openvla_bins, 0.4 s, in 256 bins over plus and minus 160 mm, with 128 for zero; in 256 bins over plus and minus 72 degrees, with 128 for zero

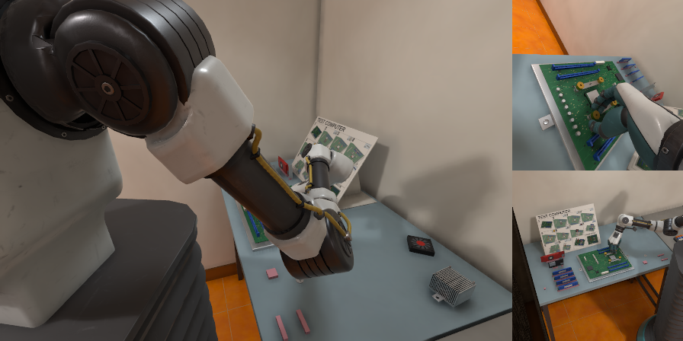R 137 145 777, 4 90 42, -75 -25 61, 20, tips 15 30 124, 24 65 125, 6 64 125, -10 40 66, -21 39 59. Base. Camera 510, -6 -91 -41

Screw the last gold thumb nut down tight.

128 127 129 126 96 114 54 128 128 128 128 128 128 128 129 128 128 128 128 128 128 128 128 128 128
